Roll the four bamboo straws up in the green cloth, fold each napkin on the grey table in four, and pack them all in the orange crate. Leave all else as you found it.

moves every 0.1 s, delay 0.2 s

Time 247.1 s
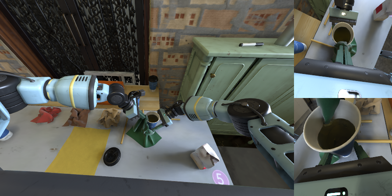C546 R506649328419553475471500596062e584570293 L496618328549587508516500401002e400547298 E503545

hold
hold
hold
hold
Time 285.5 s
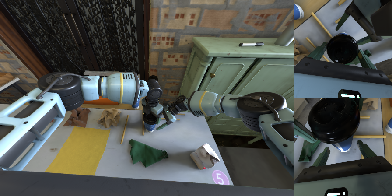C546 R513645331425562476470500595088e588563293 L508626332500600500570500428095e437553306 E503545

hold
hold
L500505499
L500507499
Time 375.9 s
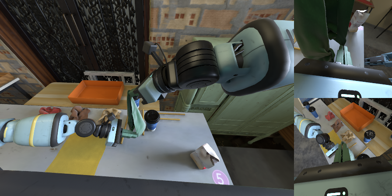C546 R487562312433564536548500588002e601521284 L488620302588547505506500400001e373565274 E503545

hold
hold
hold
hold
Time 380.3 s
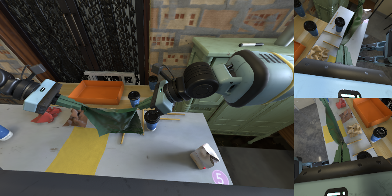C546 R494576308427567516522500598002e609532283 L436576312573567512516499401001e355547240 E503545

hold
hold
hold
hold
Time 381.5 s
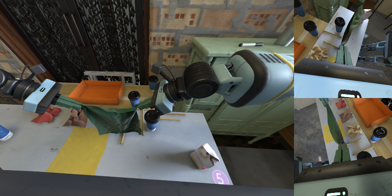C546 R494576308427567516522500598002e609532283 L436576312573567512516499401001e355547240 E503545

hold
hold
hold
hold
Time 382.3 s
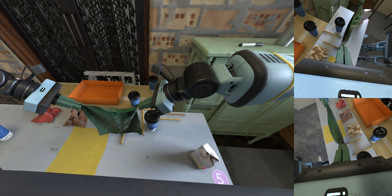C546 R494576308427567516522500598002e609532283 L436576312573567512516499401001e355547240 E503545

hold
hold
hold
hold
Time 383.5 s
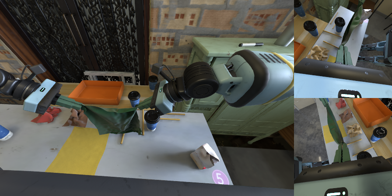C546 R494576308427567516522500598002e609532283 L436576312573567512516499401001e355547240 E503545

hold
hold
hold
hold
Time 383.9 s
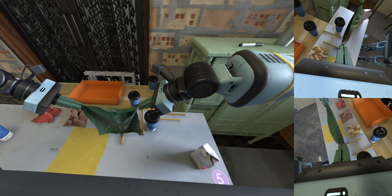C546 R494576308427567516522500598002e609532283 L436576312573567512516499401001e355547240 E503545

hold
hold
hold
hold
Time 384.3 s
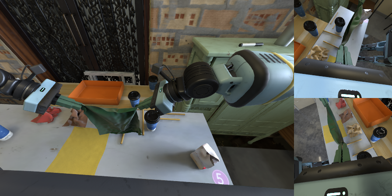C546 R494576308427567516522500598002e609532283 L436576312573567512516499401001e355547240 E503545

hold
hold
hold
hold
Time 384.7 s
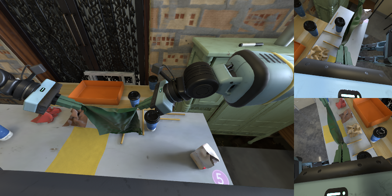C546 R494576308427567516522500598002e609532283 L436576312573567512516499401001e355547240 E503545

hold
hold
hold
hold
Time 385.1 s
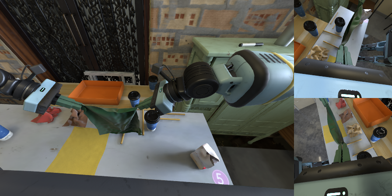C546 R494576308427567516522500598002e609532283 L436576312573567512516499401001e355547240 E503545

R501501504 L497501505
R501502509 L494502510
R501503512 L493503513
R501503512 L493503513
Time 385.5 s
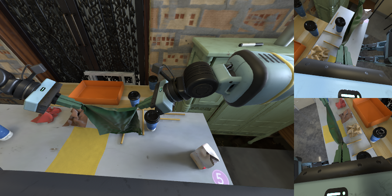C546 R494576309427567516522500598002e609532283 L435576313573567512516499401001e355547240 E503545

R502503511 L492503512
R502502510 L493503511
R501501506 L496502507
hold
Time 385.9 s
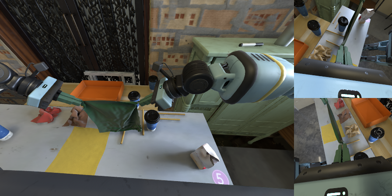C546 R494578314427567516522500598002e609534284 L432578318573567511516499401001e356547243 E503545

hold
hold
hold
hold
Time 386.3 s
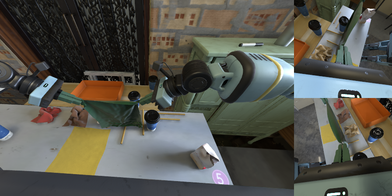C546 R495578315427567516522500598002e608535284 L431578320573567511516499401001e356547244 E503545

hold
hold
hold
hold
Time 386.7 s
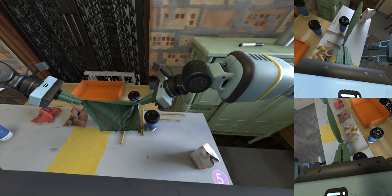C546 R495578315427567516522500598002e608535284 L431578320573567512516499401001e356547244 E503545

hold
hold
hold
hold
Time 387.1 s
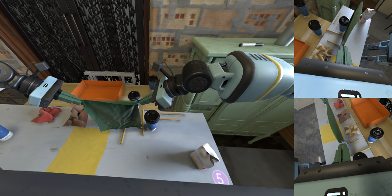C546 R495578315427567516522500598002e608535284 L431578320573567512516499401001e356547244 E503545

hold
hold
hold
hold
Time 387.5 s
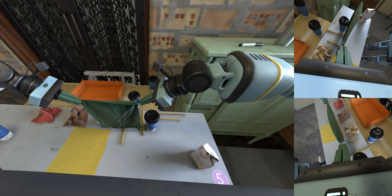C546 R495578315427567516522500598002e608535284 L431578320573567512516499401001e356547244 E503545

hold
hold
hold
hold
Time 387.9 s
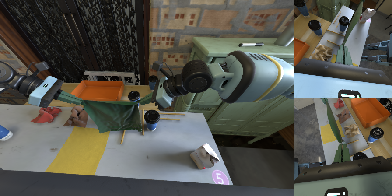C546 R495578315427567516522500598002e608535284 L431578320573567512516499401001e356547244 E503545

hold
hold
hold
hold
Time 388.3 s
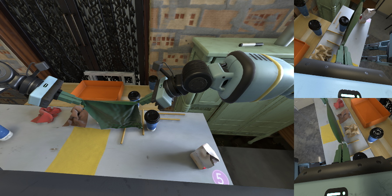C546 R495578315427567516522500598002e608535284 L431578320573567512516499401001e356547244 E503545

hold
hold
hold
hold
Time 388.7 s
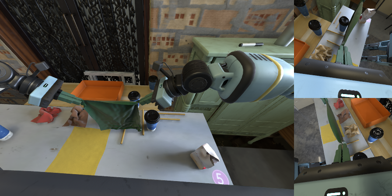C546 R495578315427567516522500598002e608535284 L431578320573567512516499401001e356547244 E503545

hold
hold
hold
hold
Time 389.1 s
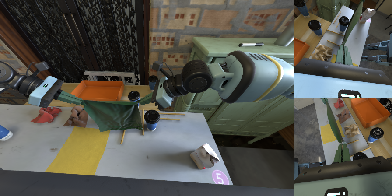C546 R495578315427567516522500598002e608535284 L431578320573567512516499401001e356547244 E503545

hold
hold
hold
hold
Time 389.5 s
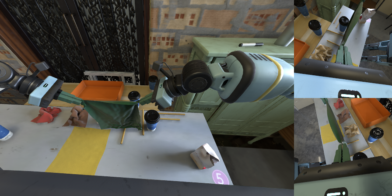C546 R495578315427567516522500598002e608535284 L431578320573567512516499401001e356547244 E503545

hold
hold
hold
hold
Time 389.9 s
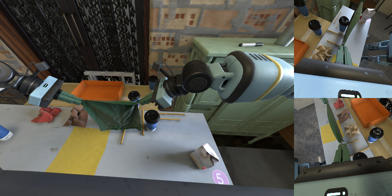C546 R495578315427567516522500598002e608535284 L431578320573567512516499401001e356547244 E503545

hold
hold
hold
hold
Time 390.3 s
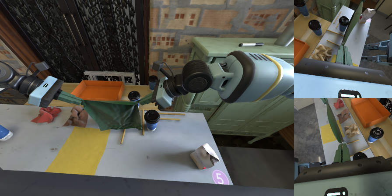C546 R495578315427567516522500598002e608535284 L431578320573567512516499401001e356547244 E503545

hold
hold
hold
hold
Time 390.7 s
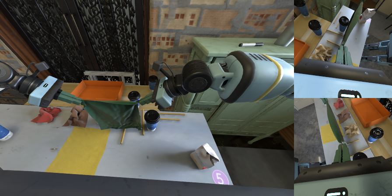C546 R495578315427567516522500598002e608535284 L431578320573567512516499401001e356547244 E503545

hold
hold
hold
hold
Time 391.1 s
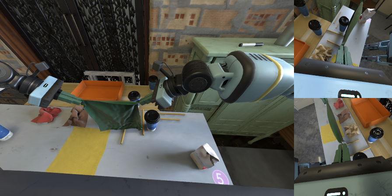C546 R495578315427567516522500598002e608535284 L431578320573567512516499401001e356547244 E503545

hold
hold
hold
hold
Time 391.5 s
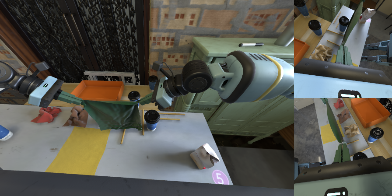C546 R495578315427567516522500598002e608535284 L431578320573567512516499401001e356547244 E503545

hold
hold
hold
hold
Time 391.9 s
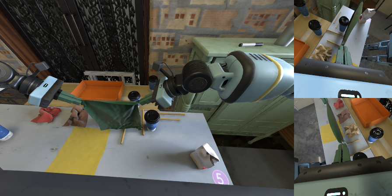C546 R495578315427567516522500598002e608535284 L431578320573567512516499401001e356547244 E503545

hold
hold
hold
hold
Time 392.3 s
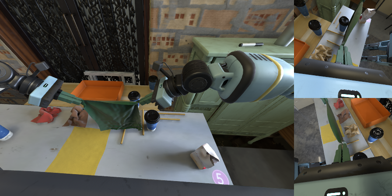C546 R495578315427567516522500598002e608535284 L431578320573567512516499401001e356547244 E503545

hold
hold
hold
hold
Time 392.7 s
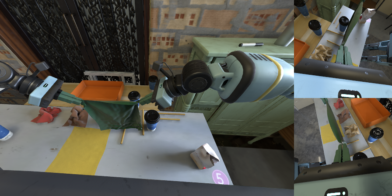C546 R495578315427567516522500598002e608535284 L431578320573567512516499401001e356547244 E503545

hold
hold
hold
hold
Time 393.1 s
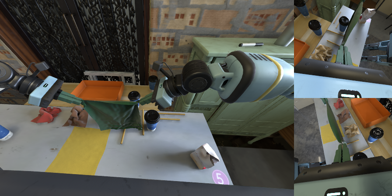C546 R495578315427567516522500598002e608535284 L431578320573567512516499401001e356547244 E503545

hold
hold
R501500500 L501500500
R502500501 L502500501 B499502500
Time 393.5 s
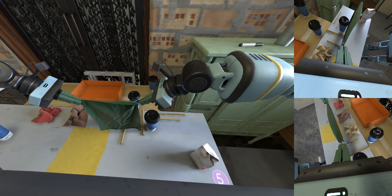C546 R495578315427567516522500598002e608535284 L431578320573567512516499401001e356547244 E503545

R504500502 L504500502 B498504500
R505500503 L504500503 B497505500
R506500503e504499497 L505500503 B496506500
R508500503e506499496 L508499504 B496508500
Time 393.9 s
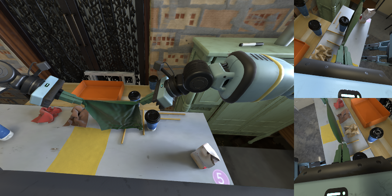C546 R496578316427567516522500598002e609535284 L432578320573567511516499401001e356547245 E503545

R509500504e506501496 L510499504 B495509500
R510500505 L509500505e501496506 B495510500
R511500505 L510500505 B494510500
R512500506 L512499506 B493511500
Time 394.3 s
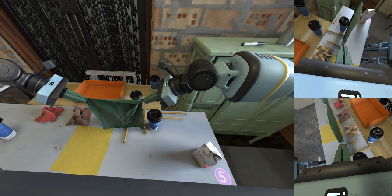C546 R499578317427567516522500598002e612535282 L436578322573567512516499401001e358547248 E503545

R513500506 L513501506 B493513500
R514499506 L513500506 B493514500
R513500507 L513500507 B493514500
R514500507 L515500507 B492514500
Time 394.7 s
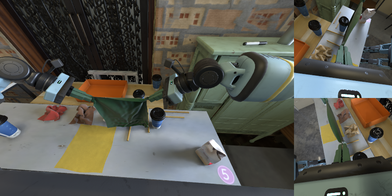C546 R505578320427567516522500598002e615537280 L441578324573567511516499401001e359546253 E503545

R516500507 L515500507 B492514500
R516500507 L515500506501499500500 B492514500
R515500507 L515500507 B492514500
R514500507e508501493 L514501507500500500500 B492515500
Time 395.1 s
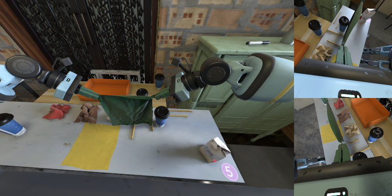C546 R511578323427567517522500598002e619540277 L447577327573567512516499401001e362546259 E503545

R514500507e506500494 L514500507 B492514500
R514500507 L513500506 B493514500
R514500506 L514500506 B493513500
R513500506 L513500507 B493512500
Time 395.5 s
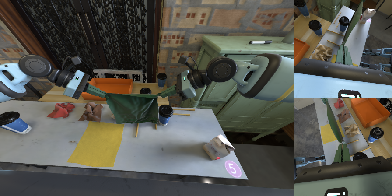C546 R518578326428567517522500598002e622541275 L454578330573567512517500401001e365546264 E503545

R512500506 L512500506 B494511500
R511500505 L511499505 B494511500
R510500505 L509500505 B495510500
R509500504 L508500504 B495509500
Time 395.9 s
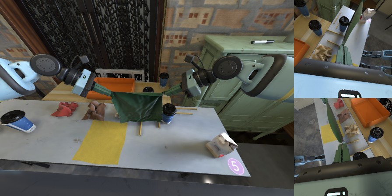C546 R523578328428567517522500598002e624542273 L459578333573567512516500401001e368545269 E503545

R508500503 L507500504 B496507500
R506500503 L506500503 B497506500
R505500502 L505500502e503496504 B498504500
R503501502 L503500502 B498503500
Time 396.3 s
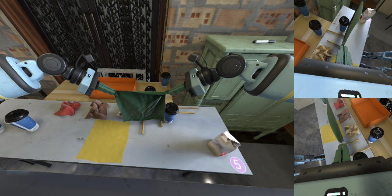C546 R527578330428567517522500598002e625543271 L463578335573567512517500401001e370545272 E503545

R502500501 L502499501
hold
hold
hold
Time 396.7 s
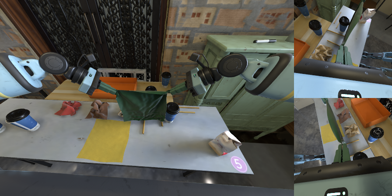C546 R528578330428567517522500598002e625544270 L464577335573567512517500401001e370544273 E503545

hold
hold
hold
hold
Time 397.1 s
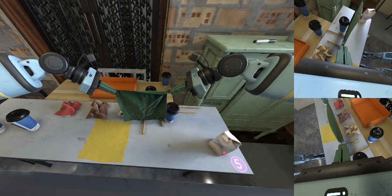C546 R528578330428567517522500598002e625544270 L464577335573567512517500401001e370544273 E503545

hold
hold
hold
hold
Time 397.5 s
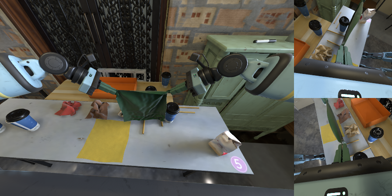C546 R528578330428567517522500598002e625544270 L464577335573567512517500401001e370544273 E503545

hold
hold
hold
hold
